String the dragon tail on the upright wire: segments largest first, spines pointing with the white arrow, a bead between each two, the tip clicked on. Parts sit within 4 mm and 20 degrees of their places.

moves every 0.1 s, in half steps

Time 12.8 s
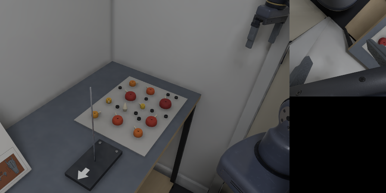C537 R610585448500600500413500450110e622512365

hold
B500505502
B500517506
B499532512
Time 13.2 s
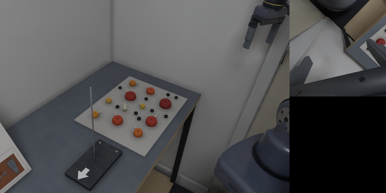C537 R605585445499600500414499449110e620512363

B499544517
B498552519
B498555520
B498552520
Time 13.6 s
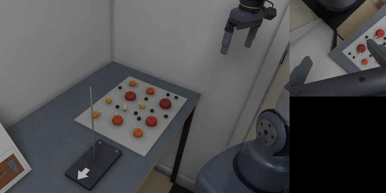C537 R581585431500600500417500444110e601512351

B499544517
B499530512
B500516506
hold
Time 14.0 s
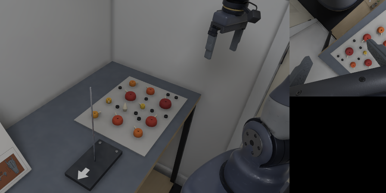C537 R568585424500600501419500441110e589512343

hold
hold
hold
R493518507499494498460
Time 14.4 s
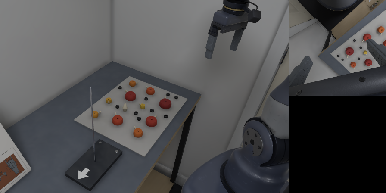C537 R569585424500600501419500441110e589512343

R485536517496486498460
R479548523490470492460
R477552524487456487468
R475556528488448484500
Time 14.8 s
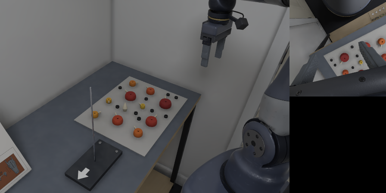C537 R564596429508599494437500422077e586512355

R475554528489446483500
R476554525491444482500
R476552525494444483500
R476550525495446482500
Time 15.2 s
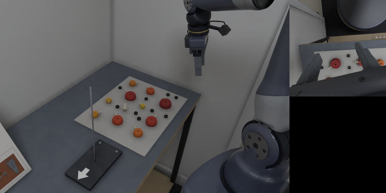C537 R558608435524597494475500403067e579514369

R475552528497446481500
R474554526499444479500
R474552526502446480500
R473552524503446479500
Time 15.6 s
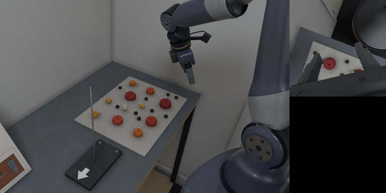C537 R553619440538592505512500401067e569518378

R473550524504446481500
R471552525507444481500
R473552524511446484500
R473552524512446485500
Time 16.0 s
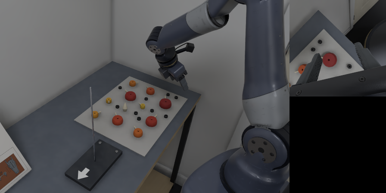C537 R546632446545584530556500417067e560522383

R472552523514446484500
R470556524515450486500
R468558525514454489500
R472552523508472495500
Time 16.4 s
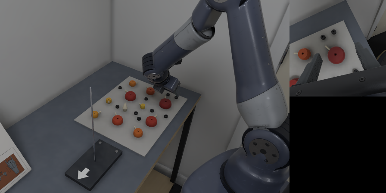C537 R540643451539576551580499440067e550528387

R479540516504490500500
R491522508
hold
R503498501
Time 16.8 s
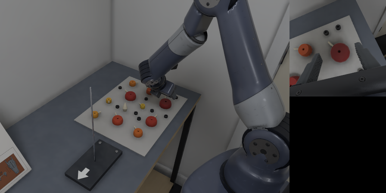C537 R537649453537575554582500443067e546532391

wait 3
R502498499
R503496501
hold
hold
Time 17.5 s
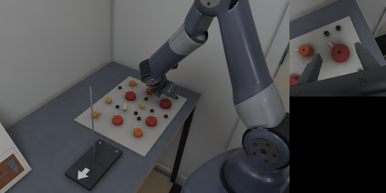C537 R537648454537575554582500443067e546531391

hold
R505512504500498500500
R506526510
R508538516
R509544518
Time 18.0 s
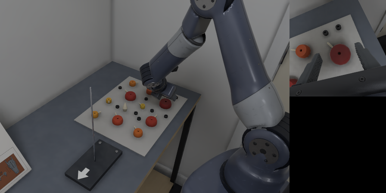C537 R538654456537575555583500444067e544535394

R510548515
R506548510
R503538505
R501526502
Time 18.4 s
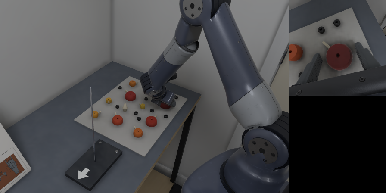C537 R539664458537575554583500444067e541542400

R502514499
R502504499
hold
hold
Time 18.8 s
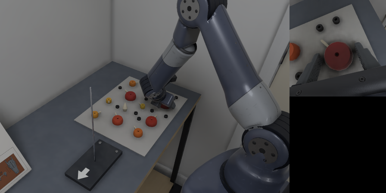C537 R539666458537575555583500444067e540543401

R502498499500500500460
R502498499500500500460
R502498499500500500460
R502500499498500501460
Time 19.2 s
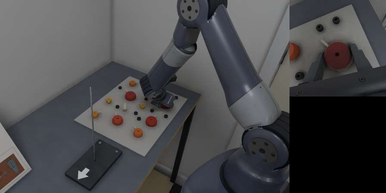C537 R539665458537575554583500444050e540543401

R503500501500500500490
R503500501500500500490
R502488499500500500490
R502468499
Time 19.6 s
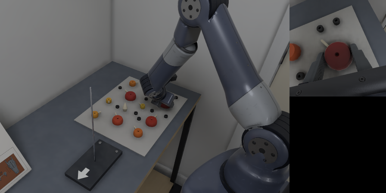C537 R539664458537575554583500444050e540542401

R498442494500504500500
R494418487500508500500
R489412476500522500500
R486422464500542500500
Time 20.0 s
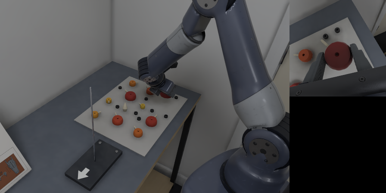C537 R537647455543575550575500434050e546533392

R482440457500556500500
R481452455500560500500
R481458455500562500500
R481462455499562498500
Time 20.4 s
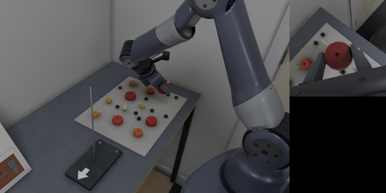C537 R533636445560576526539500408050e544532389

R478466455499562498500
R478468455500560500500
R479466452500560500500
R479468452500560500500
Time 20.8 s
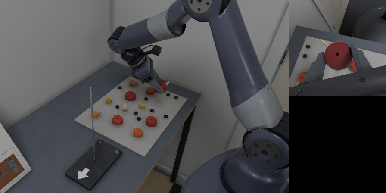C537 R528629435565576497495500400050e541535391

R476470451500562500500
R476470451500562500500
R476470451500562500500
R477470453499560498500
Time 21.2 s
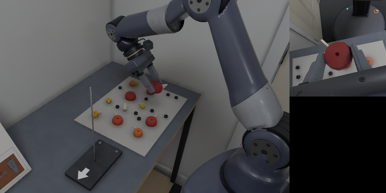C537 R522622424557576468451500413050e542535392

R476468451499562498500
R475468452500562500500
R476470454500560500500
R476470454500560500500
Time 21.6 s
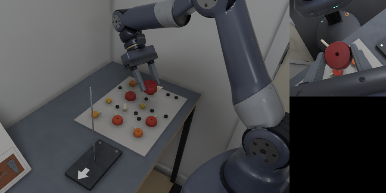C537 R515616414538575446418500443050e546533392

R475470452500560500500
R475470452500560500500
R474470455500562500500
R474470455500562500500
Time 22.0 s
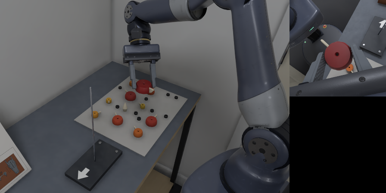C537 R510610405513576436402500480050e553526387

R474468455500560500500
R474468455500560500500
R475470457501560502500
R474468455501560502500
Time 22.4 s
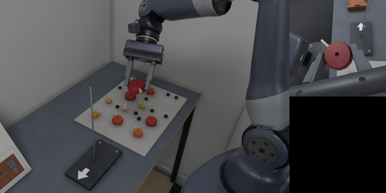C537 R503602394480576438405500531050e563519377

R474468455500560500500
R473470458500558500500
R474470459501558502500
R474468459501560502500
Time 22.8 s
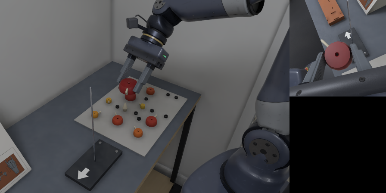C537 R496596385454576453428500570050e576513362

R473464453500556500500
R469460447500552500500
R469460447500538500500
R477468456498518501500
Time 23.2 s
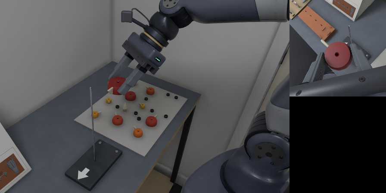C537 R489588374442576471455500589050e589512350

R485478472498506501500
hold
hold
R501500502
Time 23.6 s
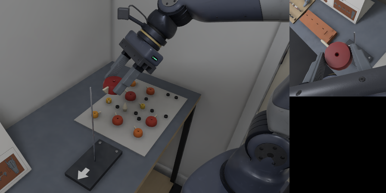C537 R488586372441575471456500590050e591512349

hold
hold
R472500508
R442502517
